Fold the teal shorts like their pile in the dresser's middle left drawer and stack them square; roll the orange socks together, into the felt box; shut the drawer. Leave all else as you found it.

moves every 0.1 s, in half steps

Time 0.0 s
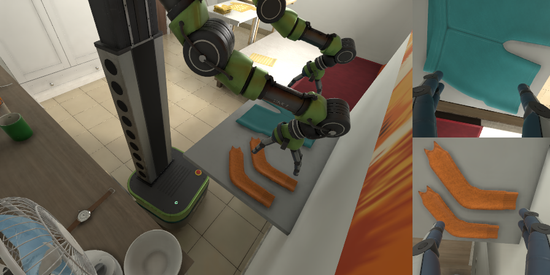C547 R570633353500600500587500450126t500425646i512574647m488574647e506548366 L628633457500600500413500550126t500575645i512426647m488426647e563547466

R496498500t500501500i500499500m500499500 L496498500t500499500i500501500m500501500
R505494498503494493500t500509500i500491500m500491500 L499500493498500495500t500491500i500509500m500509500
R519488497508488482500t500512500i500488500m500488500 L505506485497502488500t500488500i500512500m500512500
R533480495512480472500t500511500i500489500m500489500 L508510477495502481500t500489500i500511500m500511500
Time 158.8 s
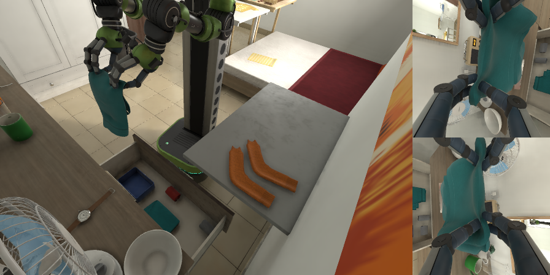C547 R422585397477552418465417457002t500492643i512509647m488515645e433566519 L444585379432555451535583544002t500503643i512487648m488481645e518567469

R501498503 L501498503
hold
hold
hold
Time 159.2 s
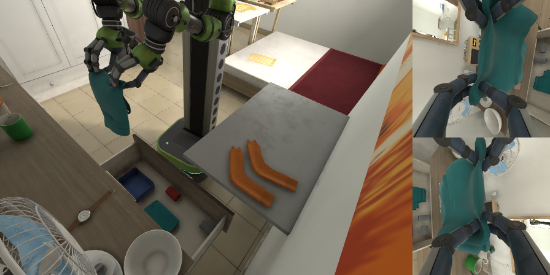C547 R422585397477552418465417457002t500492643i512509647m488515645e433566519 L444585379432555451535583544002t500503643i512487648m488481645e518567469

hold
hold
hold
hold
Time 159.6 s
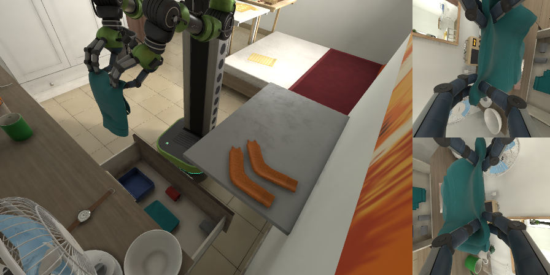C547 R422585397477552418465417457002t500492643i512509647m488515645e433566519 L444585379432555451535583544002t500503643i512487648m488481645e518567469

hold
hold
hold
hold
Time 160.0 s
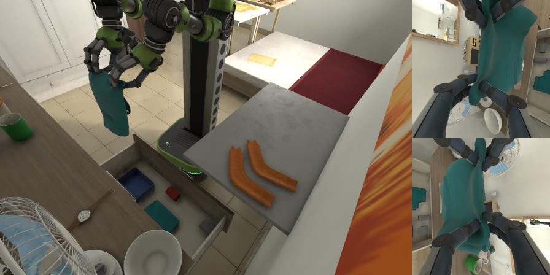C547 R422585397477552418465417457002t500492643i512509647m488515645e433566519 L444585379432555451535583544002t500503643i512487648m488481645e518567469

hold
hold
hold
hold
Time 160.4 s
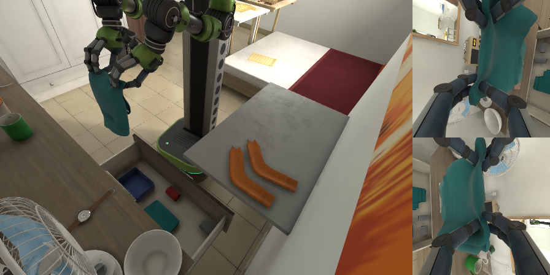C547 R422585397477552418465417457002t500492643i512509647m488515645e433566519 L444585379432555451535583544002t500503643i512487648m488481645e518567469

hold
hold
R500500504 L501500503
R500506504e499506497 L501504503e499506497
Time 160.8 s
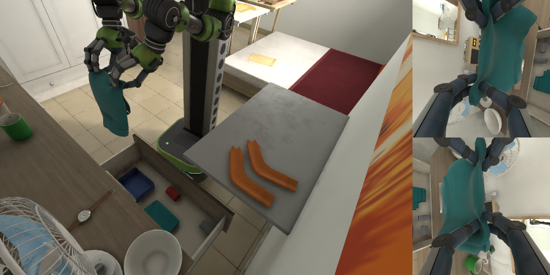C547 R422586397477552418465417457002t500492643i512509647m488515645e433566519 L444586379432555451535583544002t500503643i512487648m488481645e518567469

R499514502e499514497 L501512503e499514497
R499522502e499524497 L501522503e499524497
R499530502e499532497 L501530503e499532497
R501538503e499542497 L501538503e499542497
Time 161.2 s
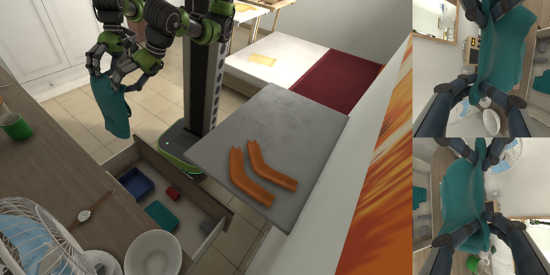C547 R422590397477552418465417457002t500492643i512509647m488515645e433570519 L444589379432555451535583544002t500503643i512487648m488481645e518571469

R500546504e499550497 L501546503e499550497
R500554504e500556500 L501554503e499554497
R500562504e500556500 L501562503e500556500
R499566502e499556502 L501566503e500556500
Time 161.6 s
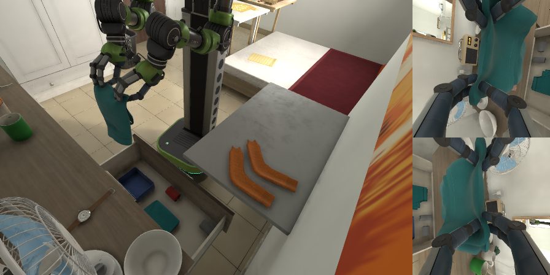C547 R422599397477552418465417457002t500492643i512509647m488515645e433578519 L444599379432555451535583544002t500503643i512487648m488481645e518579469

R499562502e500556500 L501562503e500556500
R501560503e500556500 L501560503e499556497
R500556504e500556500 L501556503e499556497
R500554504e500556500 L501554503e499556497
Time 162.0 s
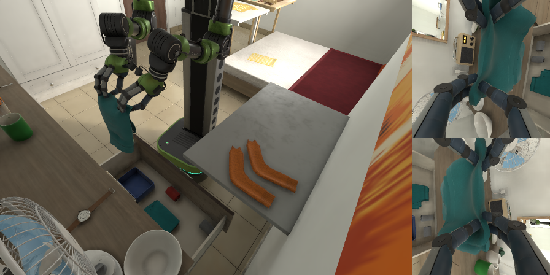C547 R422609397477552418465417457002t500492643i512509647m488515645e433587519 L444609379432555451535583544002t500503643i512487648m488481645e519588469

R500554504e499556497 L501554503e499556497
R499554502e499556497 L501554503e499556497
R499554502e499556497 L502554501e497556497
R499554502e499556497 L500554500e499556497
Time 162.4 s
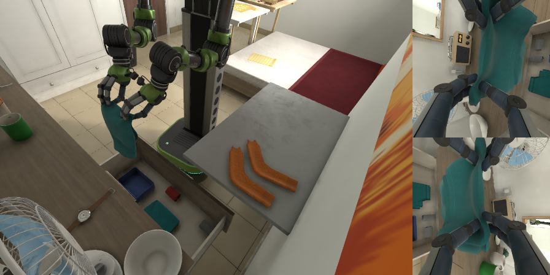C547 R422618397477552418465417457002t500492643i512509647m488515645e433596519 L444618379432555451535583544002t500503643i512487648m488481645e519597469

R501552503e499556497 L500552500e497556497
R500556504e500556500 L501554503t500483491e499556497
R500554504e500556500 L501554503e499556497
R500554504e500556500 L501554503i500524489e499556497
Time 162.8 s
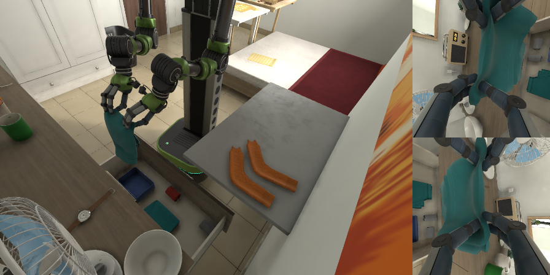C547 R422626397477552418465417457002t500492643i512509647m488515645e433605519 L444626379432555451535583544001t500502643i512487648m488481645e518606469

R499556502e499556497 L501556503e499556497
R499556502e499556497 L501554503e499556497
R499554502e499556497 L501554503e499556497
R501552503e499556497 L501552503e499556497
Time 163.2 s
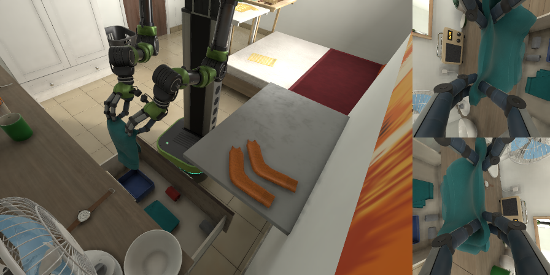C547 R422636397477552418465417457002t500492643i512509647m488515645e433614519 L444636379432555451535583544001t500502643i512487648m488481645e518615469

R501554503e500556500 L501556503e499556497
R501554503e500556500 L501554503e499556497
R500554504e500556500 L502554501e499556497
R500556504e500556500 L500554500e499556497
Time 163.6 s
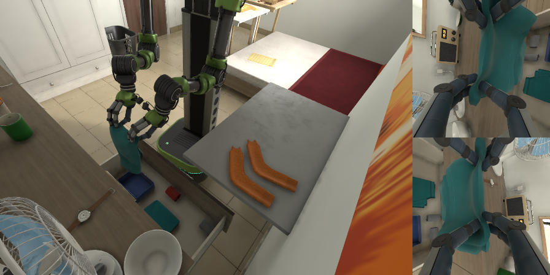C547 R422645397477552418465417457002t500492643i512509647m488515645e433623519 L444645379432555451535583544001t500502643i512487648m488481645e519624469

R499554502e499556497 L500554500e499556497
R499556502e499556497 L499556502e499556497
R499556502e499556497 L501556503e498556499
R500554504e500556500 L501552503e499556497
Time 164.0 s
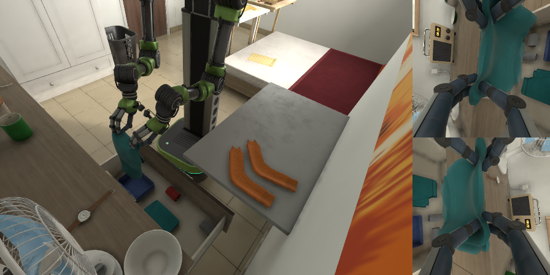C547 R422655397477552418465417457002t500492643i512509647m488515645e433633519 L444654379432555451535583544001t500502643i512487648m488481645e518634469

R500552504e500556500 L501552503e499556497
R501552503e499556497 L501552503e499556497
R499554502e499556497 L501556503e499556497
R499554502e499556497 L502554501e499556497
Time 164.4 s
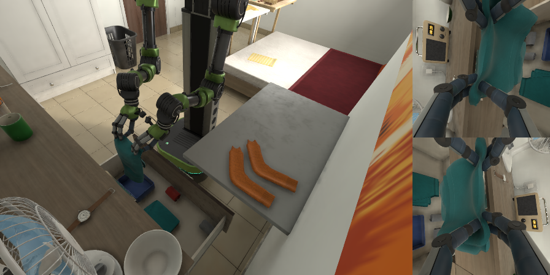C547 R422663398477552418465417457002t500492643i512509647m488515645e433642519 L444663379432555451535583544001t500502643i512487648m488481645e518643469

R499554502e499556497 L502554501e499556497
R499556502e500556500 L502556501e499556497
R501554503e500556500 L501554503i500525489e499556497
R501554503e500556500 L501554503e499556497
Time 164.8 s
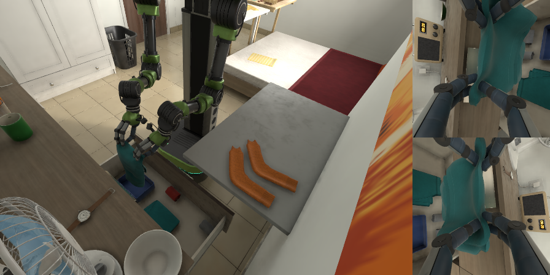C547 R422672397477552418465417457002t500492643i512509647m488515645e433651519 L444672379432555451535583544001t500502643i512487648m488481645e518652469

R501554503e500556500 L499552502e499556497
R499552502e499556497 L499552502e499556497
R499548502e499556497 L500548500t500483490e497556497
R499542502e500554496 L502542501e498554495
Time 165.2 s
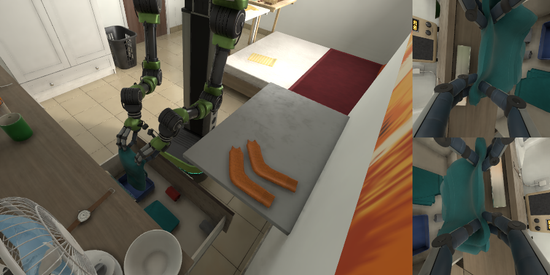C547 R422681397477552418465417457002t500492643i512509647m488515645e433660519 L444681379432555451535583544001t500502643i512487649m488481645e518661469

R499534502e499544497 L502534501e497544497
R501524503e499532497 L501526503e499532497
R501516503e500520500 L501516503e499520497
hold
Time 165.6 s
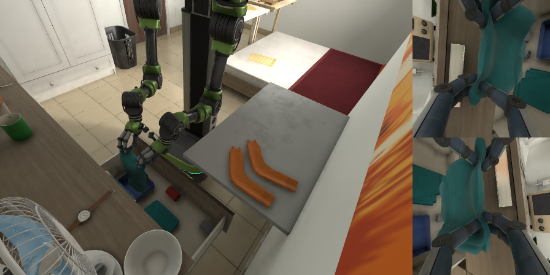C547 R422685397477552418465417457002t500492643i512509647m488515645e433666519 L444685379432555451535583544001t500502643i512487649m488481645e518667468

hold
hold
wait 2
R499502502 L500502500
R499510502e500510500 L500510500e499510497
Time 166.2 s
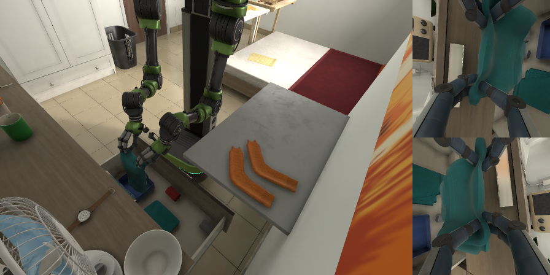C547 R422686397477552418465417457002t500492643i512509647m488515645e433666519 L444686379432555451535583544001t500502643i512487649m488481645e518667468

R499522502e500524500 L500522500e499522497
R499536502e500540500 L501536503e499540497
R499550502e500550500 L501550503e500550500
R499562502e499556502 L501562503e502556501
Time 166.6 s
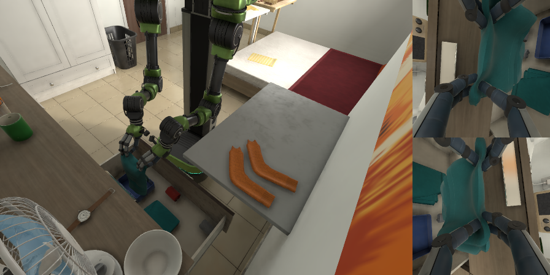C547 R422692397477552418465417457002t500492643i512509647m488515645e433671519 L444692379432555451535583544001t500502643i512487649m488481645e518672469

R499568502e501558503 L500568500e501556503
R501564503e499556502 L500564500e500556500
R501556503e500556500 L502556501e500556500
R500552504e500556500 L501552503e498556499
